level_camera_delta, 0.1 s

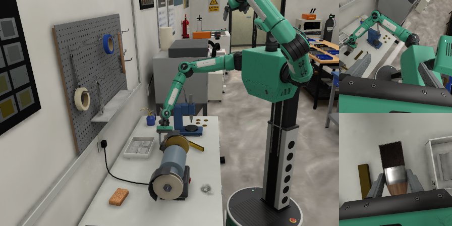R -85 950 1800, -7 88 -48, -99 -2 11, 51. L 344 97 1597, -5 66 75, 94 -23 26, 110. Camera 1029, -2 37 93, 100 5 0

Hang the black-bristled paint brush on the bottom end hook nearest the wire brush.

R492461496500489505491 L500500500500500500500
